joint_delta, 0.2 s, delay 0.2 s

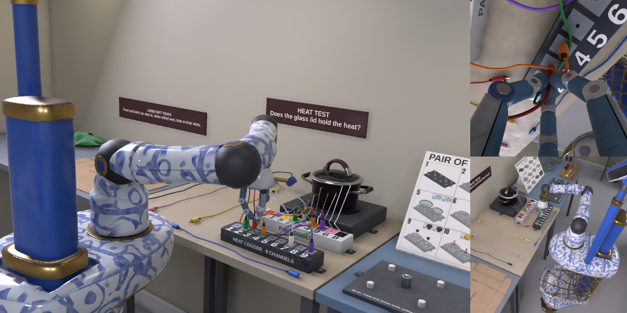R joints 99 82 97 123 -76 86 -145, 367 -215 90, 6 8 -99, -98 19 -5, 2, tips 0 -9 147, 9 5 147, -8 4 147. Torso joints 561. Base. Camera -822 -814 590, 84 48 -24, 50 -87 4

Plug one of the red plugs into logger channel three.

R498498498502496499504498t500503498i496500498m503501498 B500500500
